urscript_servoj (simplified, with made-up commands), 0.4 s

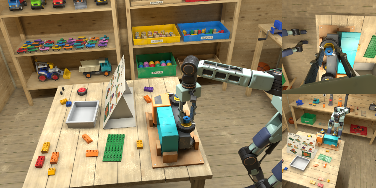R joints -41 70 -88 65 71 96 50, 637 82 207, 0 0 -100, 96 27 -1, 45. Torso joints 374. Base. Camera 901 1006 1015, -5 -82 -57, -99 9 -5
servoj([-0.7138, 1.2239, -1.5281, 1.1258, 1.2336, 1.6841, 0.8778])
rq_move(173)
set_torso([0.374])
set_base([0.000, 0.000, 0.0000])

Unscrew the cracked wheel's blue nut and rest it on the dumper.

servoj([-0.7165, 1.2615, -1.5894, 1.1364, 1.2994, 1.7183, 1.7271])
set_torso([0.375])
